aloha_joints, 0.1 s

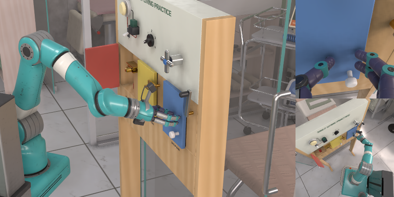R joints 101 12 113 80 55 -44, 137 -485 1097, 60 -72 -35, -77 -64 0, 28, tips 0 -21 122, 10 21 123, -10 21 123. Torso joints 504. Camera -1133 -884 1766, 85 32 -42, 35 -94 0
[1.756, 0.209, 1.977, 1.404, 0.952, -0.774, 0.26, 0.000, -0.021, 0.122, 0.010, 0.021, 0.123, -0.010, 0.021, 0.123, 0.504]

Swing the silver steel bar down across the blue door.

[1.805, 0.186, 1.978, 1.360, 1.000, -0.813, 0.27, 0.000, -0.022, 0.122, 0.010, 0.021, 0.123, -0.010, 0.020, 0.123, 0.505]
